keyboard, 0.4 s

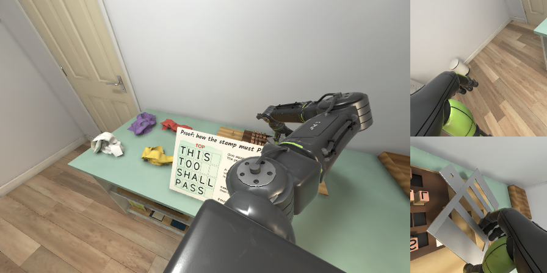R 417 521 526, 10 93 -36, 94 3 34, 62, tips 14 10 124, 21 86 125, 4 88 125, -13 81 121, -28 82 109. L -571 239 -69, 0 100 0, 87 0 -50, 96, tips 15 12 123, 21 -106 124, 4 -106 125, -13 -107 122, -28 -104 102. Base. Head -60 40. Camera 614, 0 65 76, 100 0 0

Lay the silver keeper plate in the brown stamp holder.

R> a24 w16 q17 x14
